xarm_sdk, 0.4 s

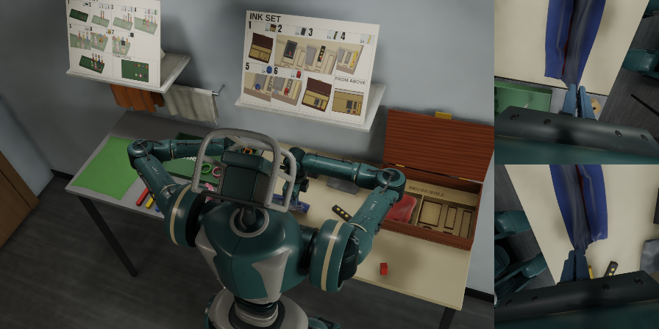R 356 21 131, -7 6 -100, 100 -2 -7, 2. L 357 219 124, -7 -5 -100, -100 0 7, 6. Base. Camera -568 -419 1512, 56 36 -75, 39 -91 -15
right.set_servo_cartesian([356.3, 21.2, 130.5, -176.1, -3.1, 88.9])
right.set_gripper_position(17)
left.set_servo_cartesian([356.9, 219.2, 124.3, 175.8, -3.1, -89.9])
left.set_gripper_position(43)
base.move(0.0, 0.0, 0.0)

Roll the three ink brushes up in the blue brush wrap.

right.set_servo_cartesian([356.2, 21.1, 130.6, -176.1, -3.1, 88.9])
right.set_gripper_position(33)
left.set_servo_cartesian([356.9, 219.2, 124.4, 175.8, -3.1, -89.9])
left.set_gripper_position(35)
base.move(0.1, 0.0, 0.0)
